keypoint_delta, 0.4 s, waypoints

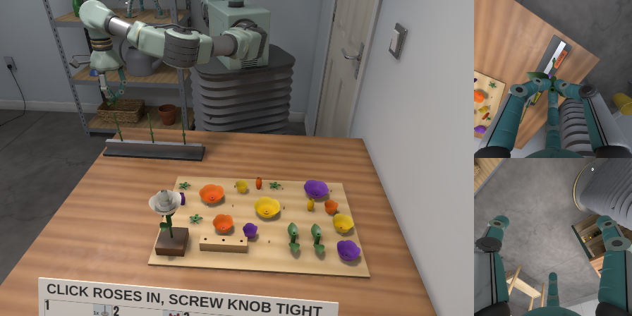R -444 329 1656, 0 100 0, 34 0 -94, 142, tips 0 -82 147, 71 41 147, -71 41 147. L -408 449 984, -1 100 -3, -82 1 58, 6, tips 0 10 146, 10 -6 146, -9 -5 146. Base. Camera 672, 0 58 81, 100 0 0

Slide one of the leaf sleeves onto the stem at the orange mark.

R500500500500500499500500499 L490512494505500497495500503t500492496i490505494m510507494 B500500500
